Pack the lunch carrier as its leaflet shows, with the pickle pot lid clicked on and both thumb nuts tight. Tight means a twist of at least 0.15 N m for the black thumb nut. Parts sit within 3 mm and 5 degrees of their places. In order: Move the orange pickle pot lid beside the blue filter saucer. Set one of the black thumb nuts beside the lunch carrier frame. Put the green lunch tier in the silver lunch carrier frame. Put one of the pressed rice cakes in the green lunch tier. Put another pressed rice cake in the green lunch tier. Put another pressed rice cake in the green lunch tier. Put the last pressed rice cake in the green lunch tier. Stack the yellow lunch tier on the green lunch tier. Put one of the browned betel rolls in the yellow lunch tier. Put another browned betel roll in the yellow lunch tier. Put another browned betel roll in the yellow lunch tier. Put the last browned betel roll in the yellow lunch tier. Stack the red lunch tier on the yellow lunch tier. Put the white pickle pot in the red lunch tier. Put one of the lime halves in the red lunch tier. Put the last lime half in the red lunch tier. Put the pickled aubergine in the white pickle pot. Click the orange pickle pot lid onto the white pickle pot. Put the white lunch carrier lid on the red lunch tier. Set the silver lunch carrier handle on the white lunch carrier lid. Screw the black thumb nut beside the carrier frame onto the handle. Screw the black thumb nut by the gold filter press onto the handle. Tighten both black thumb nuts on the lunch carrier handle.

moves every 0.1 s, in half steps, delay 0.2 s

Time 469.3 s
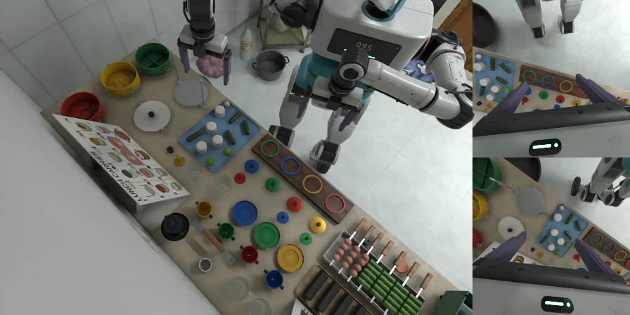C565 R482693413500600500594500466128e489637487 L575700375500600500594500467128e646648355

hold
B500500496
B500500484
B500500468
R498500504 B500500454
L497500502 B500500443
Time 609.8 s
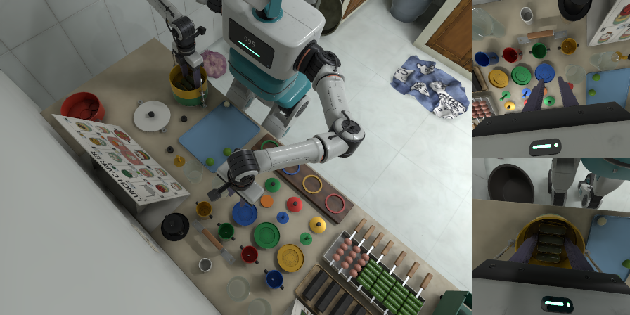C565 R462741448500600500567499426071e416662507 L508718315500600500427500569036e577665343

R488414496500494500460
R455436486501486502460
R421464475503478501460e499504517
R405482469502474499500
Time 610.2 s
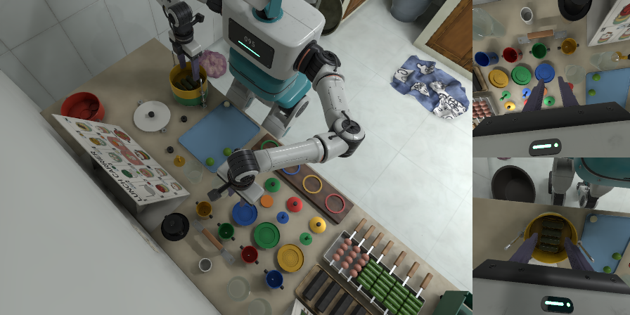C565 R460724447500600498570499428071e418658511 L508718315500600500427500569036e577665343

R403490468500472500469
R404494470499472503500
R403498468499472503500
R400500468499472503500e496506483
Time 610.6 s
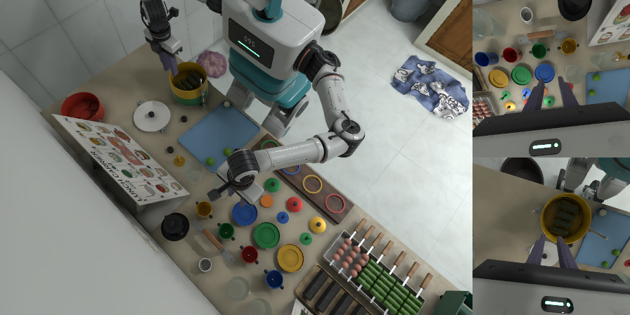C565 R439720440502600500583499444031e417661512 L508718315500600500427500569036e577665343

R400500468499472503500e497502478
R403500468499472503500e496504476
R404504470501472504500e495506467
R403506468501472504500e497504463
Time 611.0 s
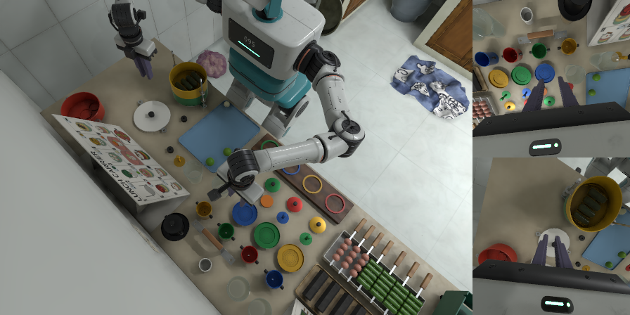C565 R418720433502600500593498463017e416663507 L508718315500600500427500569036e577665343

R403508468499472503500
R403512468499472503500
R403518468498472504500
R406528466498472504500
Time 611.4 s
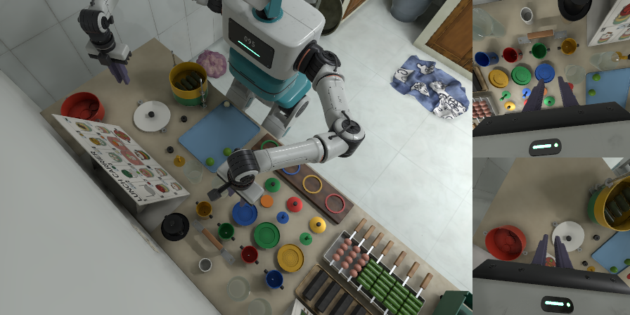C565 R397721427502600501599498483017e416664497 L508718315500600500427500569036e577665343

R410540468499472503500
R426556475499472503500
R443568482501476504500
R466562489501484504500e505524475
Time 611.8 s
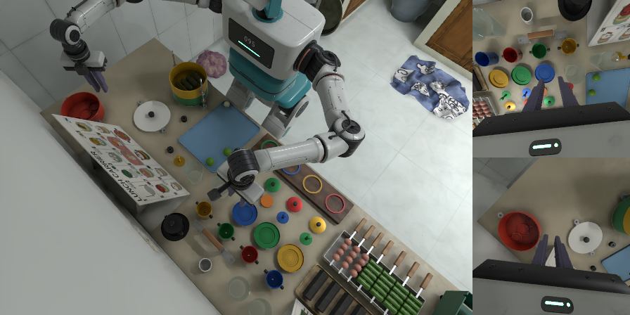C565 R377728420502600500600498505017e417670482 L508718315500600500427500569036e577665343

R488548493499492503500
R498526497499496503500
R499510498
hold
